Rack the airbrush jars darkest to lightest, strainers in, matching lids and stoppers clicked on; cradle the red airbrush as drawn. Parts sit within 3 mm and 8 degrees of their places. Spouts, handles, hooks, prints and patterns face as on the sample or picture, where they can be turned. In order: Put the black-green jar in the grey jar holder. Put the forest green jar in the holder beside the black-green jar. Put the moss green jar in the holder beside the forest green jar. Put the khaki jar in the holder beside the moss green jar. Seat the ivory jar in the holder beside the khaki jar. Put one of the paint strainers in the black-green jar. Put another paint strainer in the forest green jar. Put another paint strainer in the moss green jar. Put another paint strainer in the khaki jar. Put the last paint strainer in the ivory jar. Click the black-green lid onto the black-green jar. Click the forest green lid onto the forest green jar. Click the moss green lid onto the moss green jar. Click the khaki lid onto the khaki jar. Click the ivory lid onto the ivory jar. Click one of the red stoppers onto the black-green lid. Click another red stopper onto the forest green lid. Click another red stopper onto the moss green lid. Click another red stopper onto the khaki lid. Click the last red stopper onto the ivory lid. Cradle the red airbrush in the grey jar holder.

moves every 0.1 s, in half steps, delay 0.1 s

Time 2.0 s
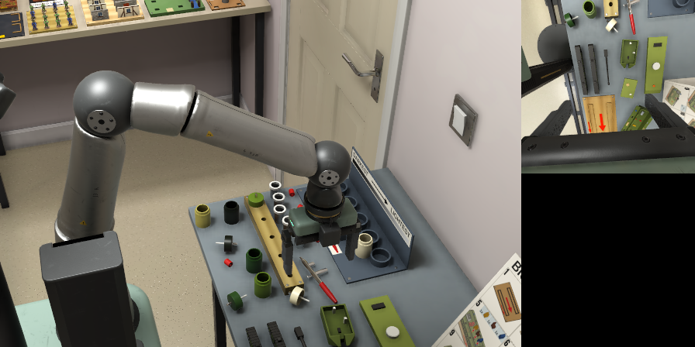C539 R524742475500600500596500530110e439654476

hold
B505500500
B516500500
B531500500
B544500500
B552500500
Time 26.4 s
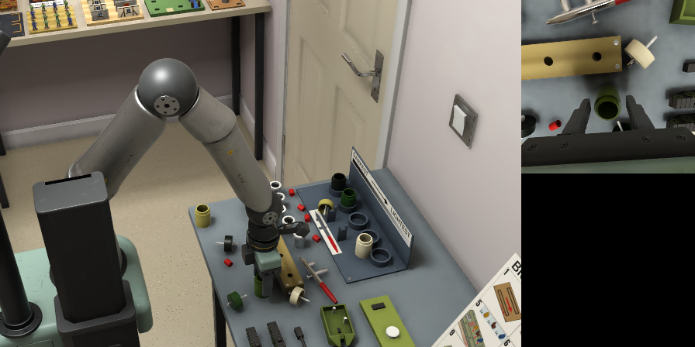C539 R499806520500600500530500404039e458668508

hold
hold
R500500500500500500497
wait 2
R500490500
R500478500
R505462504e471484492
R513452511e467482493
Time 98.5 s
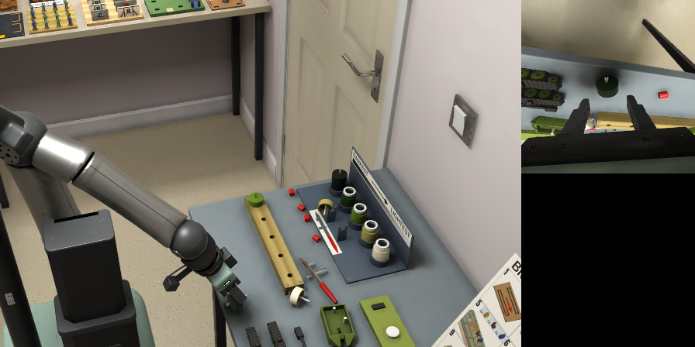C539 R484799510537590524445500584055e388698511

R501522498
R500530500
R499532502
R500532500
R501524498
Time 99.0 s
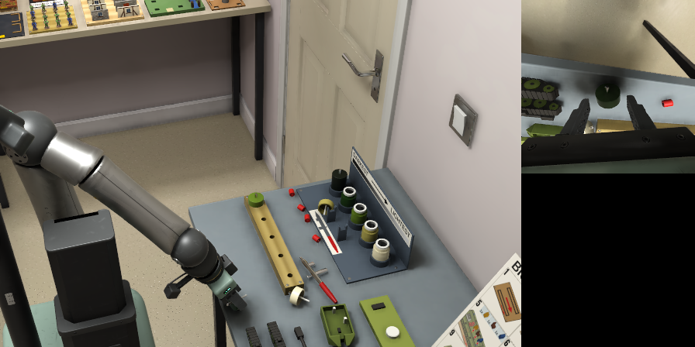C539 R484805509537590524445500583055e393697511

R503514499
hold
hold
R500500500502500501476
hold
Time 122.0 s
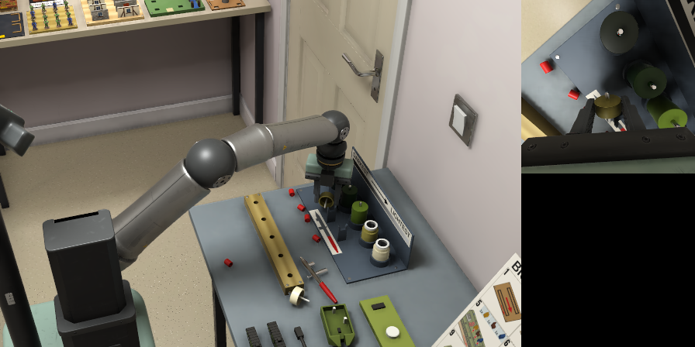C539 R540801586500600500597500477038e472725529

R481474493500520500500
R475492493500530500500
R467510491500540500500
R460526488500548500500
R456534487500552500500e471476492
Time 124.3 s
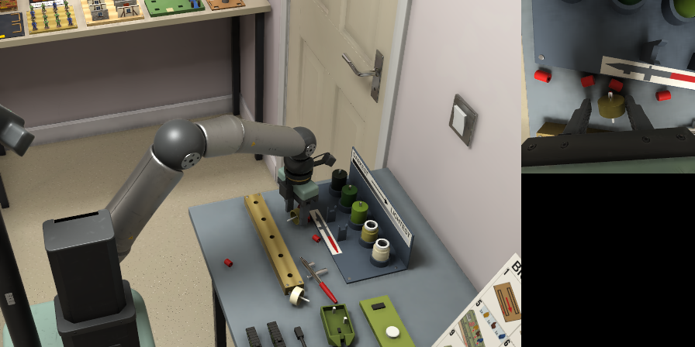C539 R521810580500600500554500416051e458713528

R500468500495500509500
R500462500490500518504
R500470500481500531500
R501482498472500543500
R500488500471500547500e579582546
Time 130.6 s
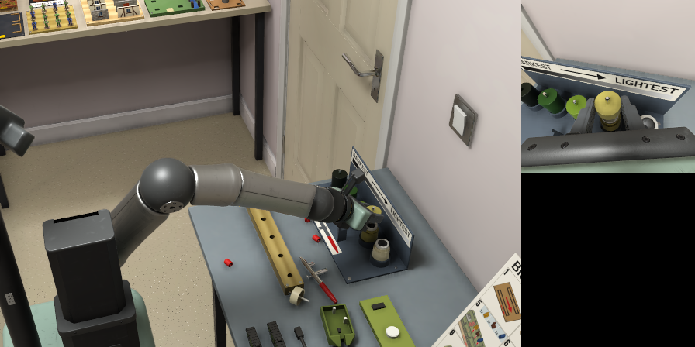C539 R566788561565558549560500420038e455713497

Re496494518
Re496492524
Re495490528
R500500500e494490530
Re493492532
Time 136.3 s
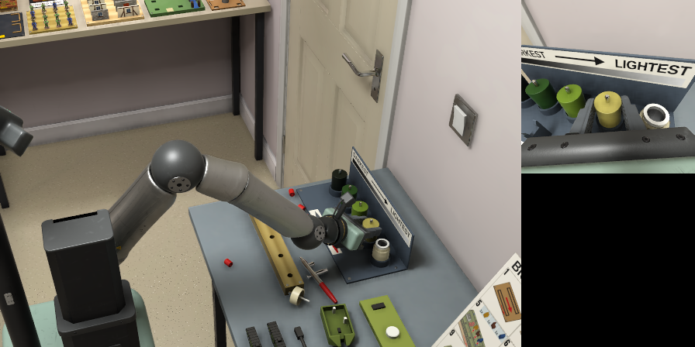C539 R566799561572543555561500421038e459713511

R499512497496500505500
R499506497
R501502498499500504510
R500502500499500502509
R500500500
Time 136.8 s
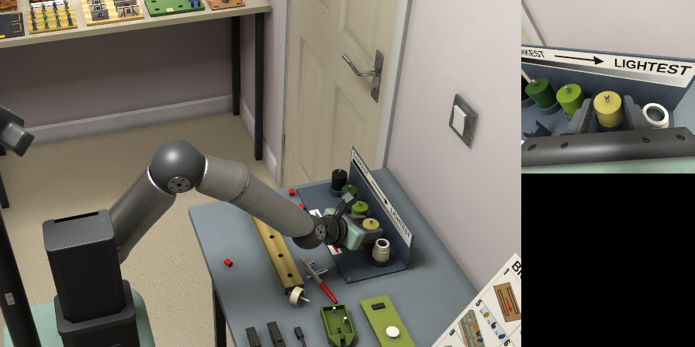C539 R566799560571545555561500421048e459713510

hold
R500498500
R500490500
R498478499
R492466493496498505500e476486485
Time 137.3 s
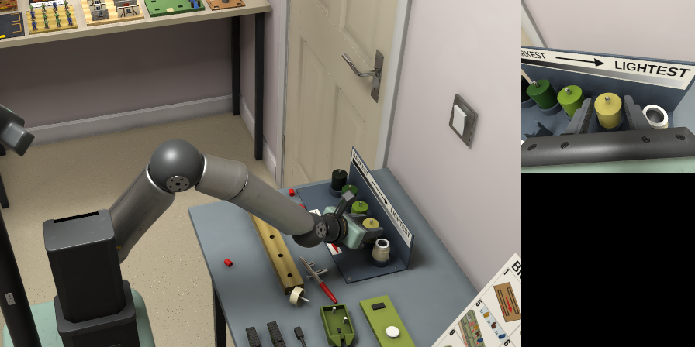C539 R566797560571545554561500421047e458712510

R486462487493496508486
R475472474489494513500
R466488469485492518500e463478510
R456498457481490523500e463478534
R438510447472484531500e464480536
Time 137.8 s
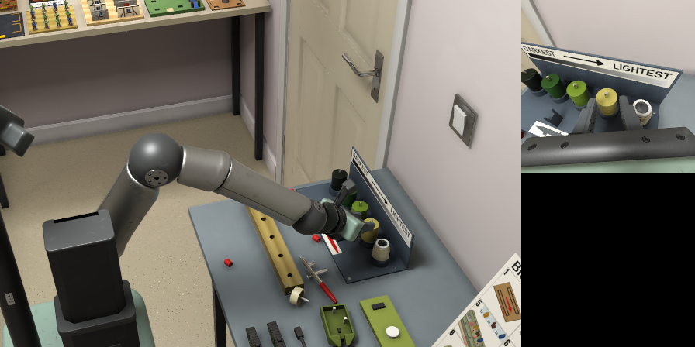C539 R559790554562558553565500424033e449707509

R427522430466482537500
R421526422461482539500
R418526419459482539500
R417524416458480536500
R417522414456480536500
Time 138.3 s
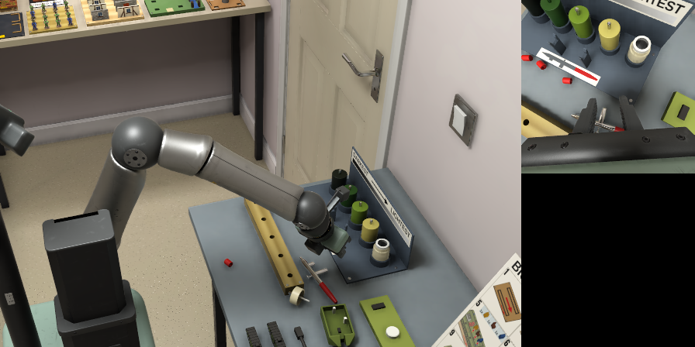C539 R538795534529589535577500436033e441703515

R419520417454480535500
R425518423458482530500
R444514442469486523500
R466508465480490514500
R486506485489494507500
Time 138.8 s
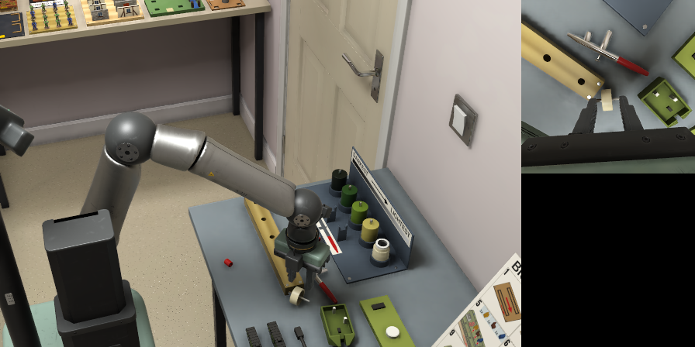C539 R520800514502600503586500449033e437702518

R495502496
hold
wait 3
R499502502
hold
hold
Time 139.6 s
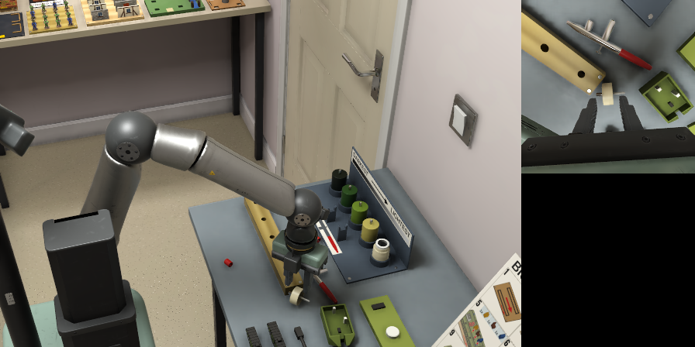C539 R519800513500600500587500451033e438702518

R499506502
R500512500
R500522500500502500500
R500528500
R500524500
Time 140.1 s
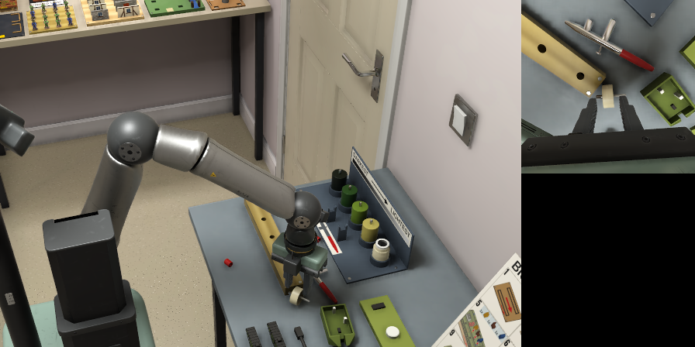C539 R519803513500600500587500450033e439702518

R500516500
R500508500
hold
R500502500500500500481
hold
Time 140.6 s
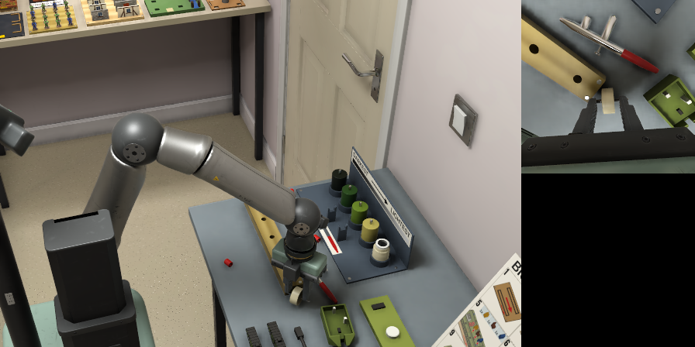C539 R519806513500600500587500450033e440703518

hold
hold
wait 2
R500492500
R500480500500502500500
R493468502500506500500
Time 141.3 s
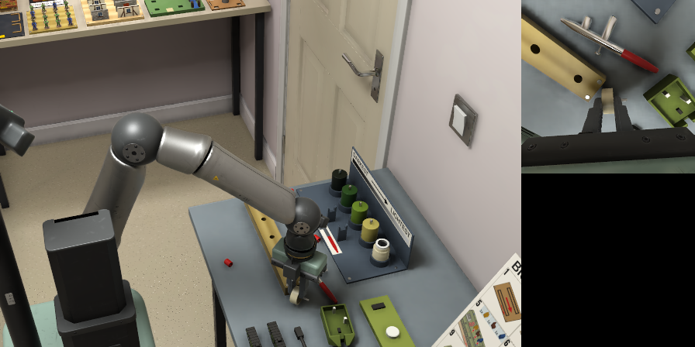C539 R519805514500600500586500450016e440703518

R483462505500512500500
R470470509500526500500
R457486513500538500500
R447500518500546500500
R444510516500550500500
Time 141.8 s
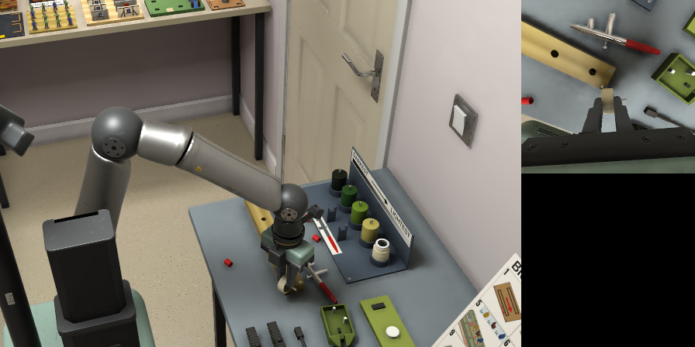C539 R511798516500600500572500431016e431700518

R453524513500540500500
R469534510500526500500
R483534505499514502500
R495526502
R500514500
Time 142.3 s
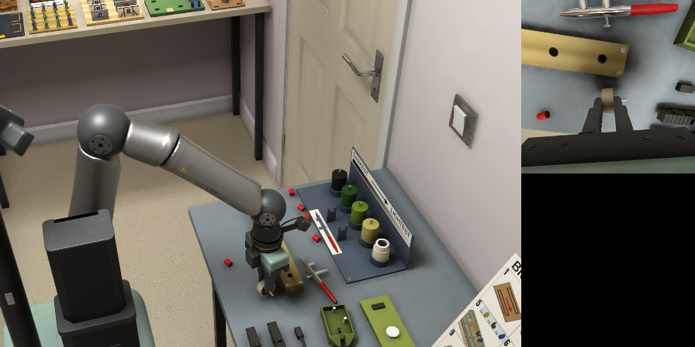C539 R501806519500600500550500414016e425698518

hold
hold
R500502500500500500513
hold
hold
hold
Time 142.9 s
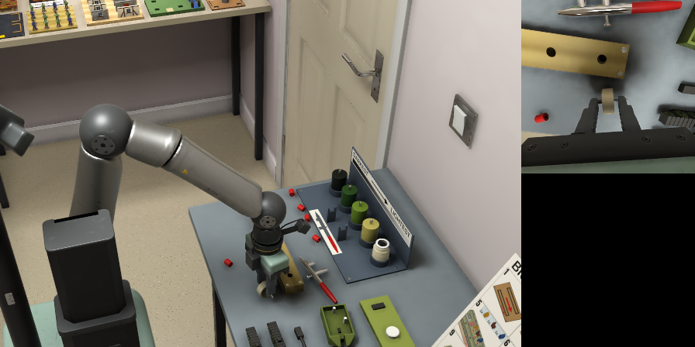C539 R501807519500600500550500413029e426698519

R500492500
R500482500
R500472500499494502500
R497468501495484507500
R496474501492472512517
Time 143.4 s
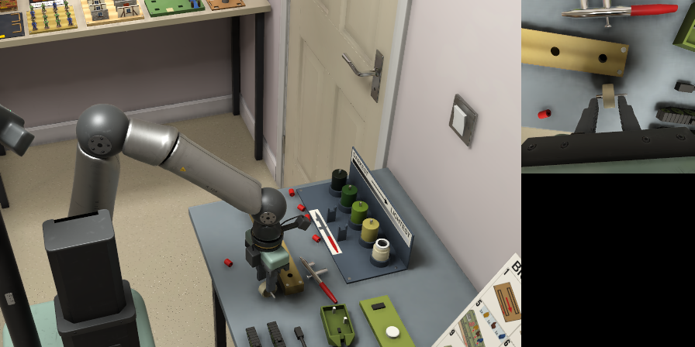C539 R501803519499600500552500414029e424698518

R494488500486458516500
R494498498483450518500
R496500499481450517500
R494500498478450516500
R496500499476448513500
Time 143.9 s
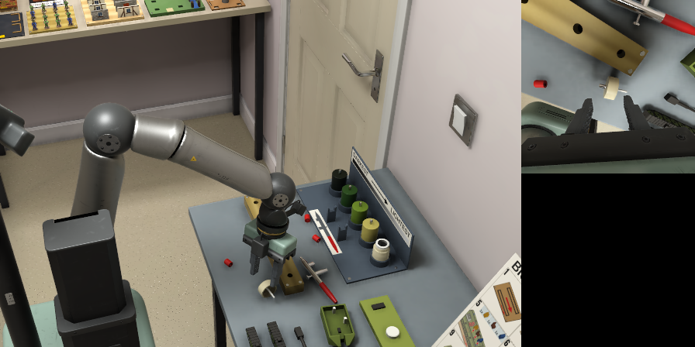C539 R500800518488598484581500441046e428699521

R499498497477448511500
R501498496476450509500e501502504
R501500498475450506500
R501498498473448503500
R504498499473448499500
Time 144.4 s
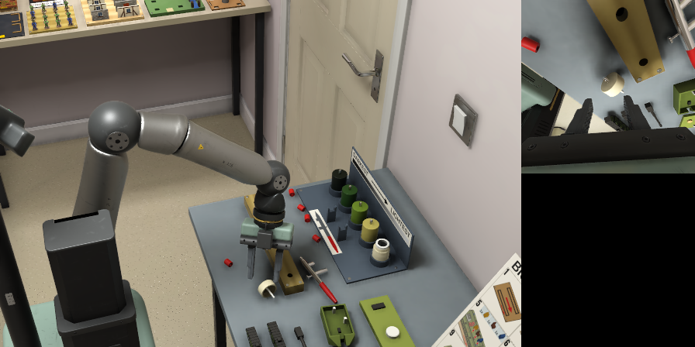C539 R500799518494590456599500487046e429699523

R504498499473450497500
R504498501476450496500
R506496502477450492500
R506496502480456491500
R505498504486468493500
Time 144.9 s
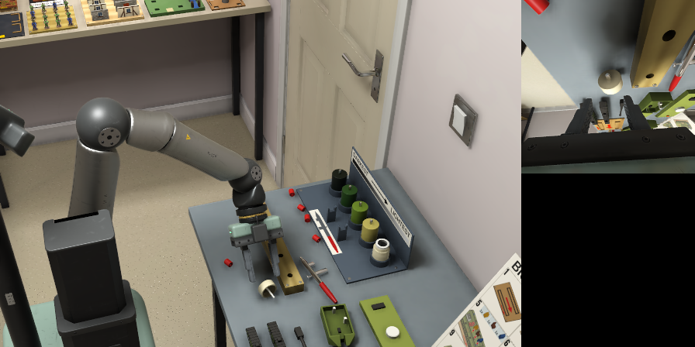C539 R501799518523576440593500536046e422698524

R503500503492482497500
R500500500496494499500
hold
hold
hold
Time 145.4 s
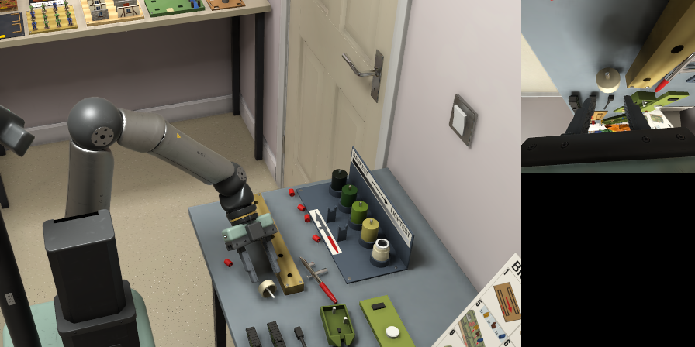C539 R502798518536571439586500550046e420698523

hold
R501500498
hold
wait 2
R502508501
R504518501
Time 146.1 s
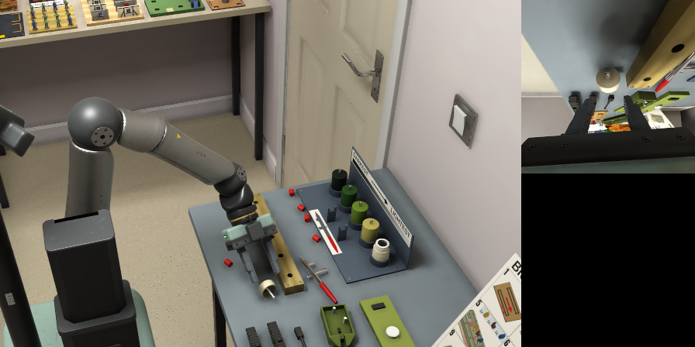C539 R502798518536571439587500550046e420698523

R504528501
R502532501
R500532500
R498530499
R500522500
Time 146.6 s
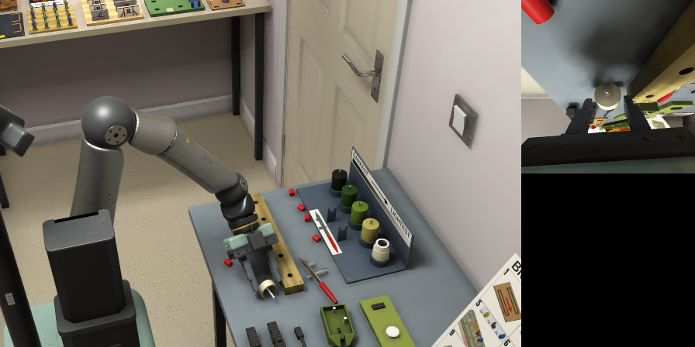C539 R502806518536571439587500550046e425699526

R500514500
hold
hold
R500500500500500500486
hold
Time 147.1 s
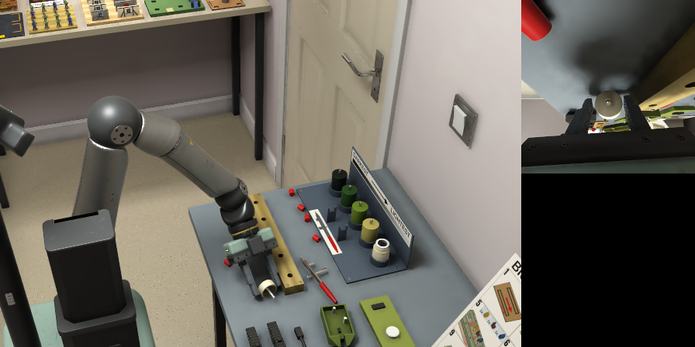C539 R502809518536571439587500550046e428700528

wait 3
R500500500500500500496
hold
hold
R500490500
R502478501502502501500
R506466502506504502500
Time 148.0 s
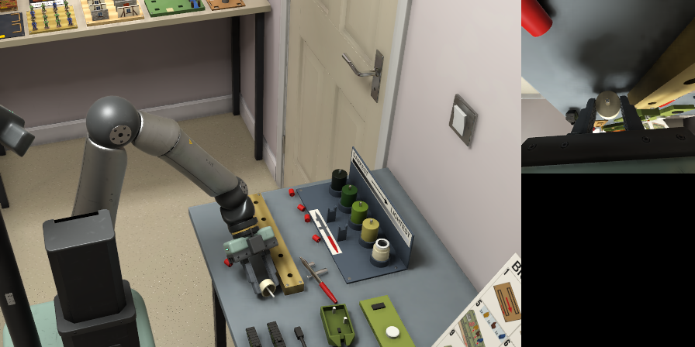C539 R502808518535571439587500550035e427699527

R511458504507510505500
R522464510516520508500
R535474516524528510500
R543484517531534513500
R548492521537538511500
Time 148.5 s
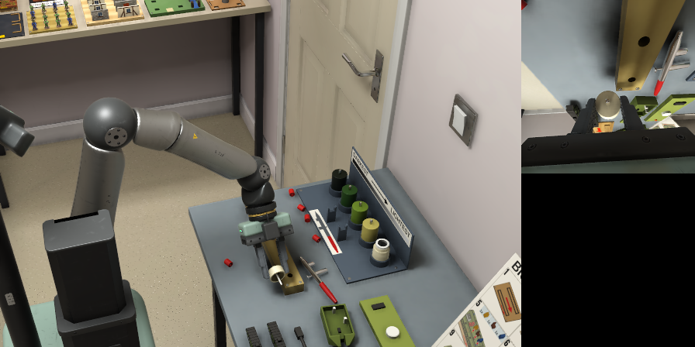C539 R508799521520582446594500534035e426699525

R551494524538540507500e557516494
R552494527539540505500
R555492525540540501500
R555492525540540499500
R557490526539540497500
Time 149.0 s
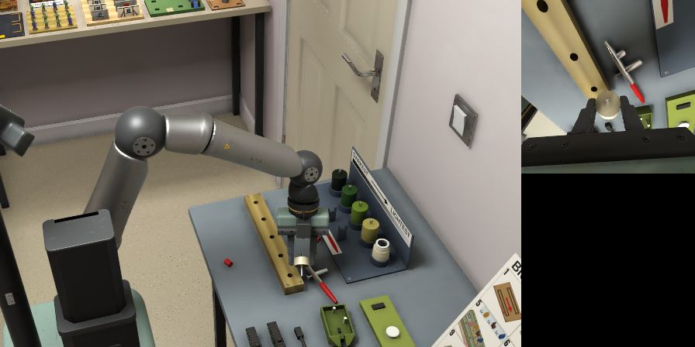C539 R523796528499597476600499495035e441703525

R559490527539540492500
R559488527540540488500
R561488525539540486500
R563488526536540483500
R563488526534540480500
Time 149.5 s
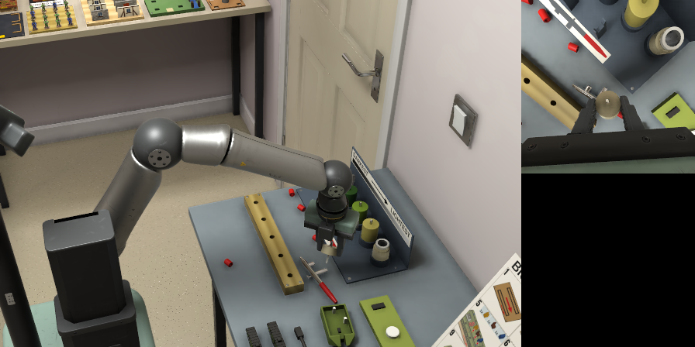C539 R540793535506599513590500457035e450707521

R564486524533540478500
R567484521532540475500
R567484521531540473500
R567484519527540471500
R566482518524540468500
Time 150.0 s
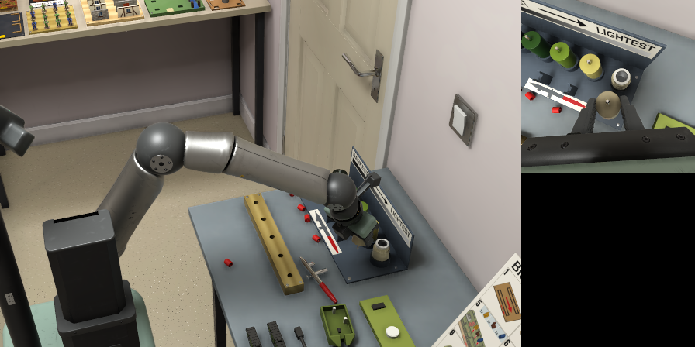C539 R558789542537586534567500426035e451708518

R562486515522538467500
R543498511515528476500
R523514506506516487500
R509512503502506494500
hold
